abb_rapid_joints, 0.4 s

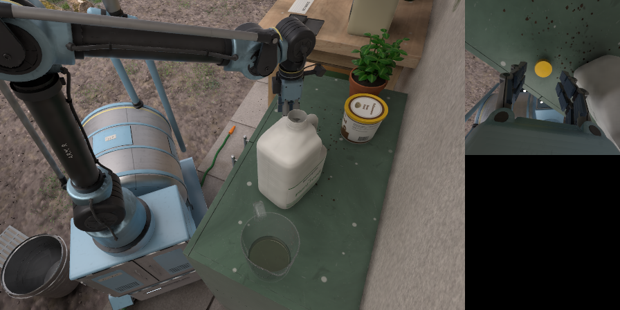R joints -94 11 113 -1 90 -160, 217 602 83, 0 1 -100, 96 -28 -1, 70. Camera 761 313 712, -59 11 -80, 31 95 -9
MoveAbsJ [-94.0,10.9,112.8,-0.6,89.7,-159.7], vmax, fine, tool0;
g_MoveTo 70.4;

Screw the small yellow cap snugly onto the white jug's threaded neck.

MoveAbsJ [-94.0,11.1,113.5,-0.5,89.7,-159.7], vmax, fine, tool0;
g_MoveTo 67.4;
